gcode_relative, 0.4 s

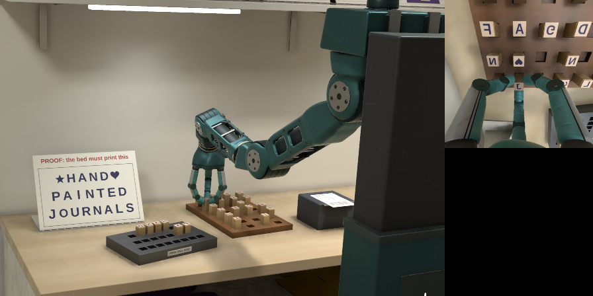R 678 54 49, 0 0 -100, -90 43 0, 17, tips 0 -17 152, 15 9 152, -14 8 152. Base. Camera -1148 892 649, 88 -42 -22, -42 -90 5

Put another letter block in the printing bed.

G91 G1 X-4.3 Y2.2 Z35.3 A0.1 B-0.3 C-4.9 S3.0
